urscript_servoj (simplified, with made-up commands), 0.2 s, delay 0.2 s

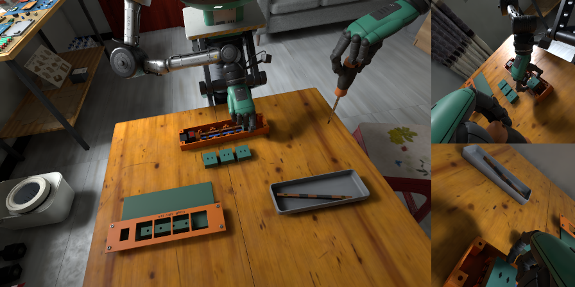R joints 29 28 -71 119 -6 -85 72, 352 8 708, -2 3 -100, 100 5 -2, 28, tips 15 17 108, 16 76 108, 6 45 63, -10 42 56, -22 42 50. L joints 120 71 -116 106 132 -65 -75, 440 224 929, 4 -4 -100, 12 99 -3, 24, tips 14 -27 124, 23 -65 125, 6 -67 126, -10 -43 56, -21 -38 54. Torso joints 218. Base. Camera 856 -111 1237, -64 1 -77, 13 99 -10
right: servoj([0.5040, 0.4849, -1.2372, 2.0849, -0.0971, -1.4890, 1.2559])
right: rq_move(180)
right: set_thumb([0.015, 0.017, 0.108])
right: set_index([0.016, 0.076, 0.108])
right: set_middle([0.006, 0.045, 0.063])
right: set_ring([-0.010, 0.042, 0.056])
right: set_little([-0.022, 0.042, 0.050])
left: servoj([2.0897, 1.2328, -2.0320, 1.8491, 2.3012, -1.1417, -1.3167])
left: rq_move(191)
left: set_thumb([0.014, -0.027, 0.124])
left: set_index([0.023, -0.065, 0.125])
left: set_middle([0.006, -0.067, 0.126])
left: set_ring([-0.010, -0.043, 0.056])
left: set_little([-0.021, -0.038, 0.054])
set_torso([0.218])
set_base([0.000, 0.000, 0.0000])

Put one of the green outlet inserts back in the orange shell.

right: servoj([0.5136, 0.4843, -1.2277, 2.1235, -0.0933, -1.5355, 1.2380])
right: rq_move(154)
right: set_thumb([0.015, 0.010, 0.111])
right: set_index([0.015, 0.081, 0.109])
right: set_ring([-0.011, 0.042, 0.056])
left: servoj([2.0908, 1.2339, -2.0315, 1.8506, 2.3008, -1.1423, -1.3156])
left: rq_move(230)
left: set_thumb([0.017, -0.054, 0.115])
left: set_index([0.022, -0.054, 0.121])
left: set_middle([0.006, -0.052, 0.120])
left: set_ring([-0.011, -0.043, 0.055])
left: set_little([-0.020, -0.038, 0.054])
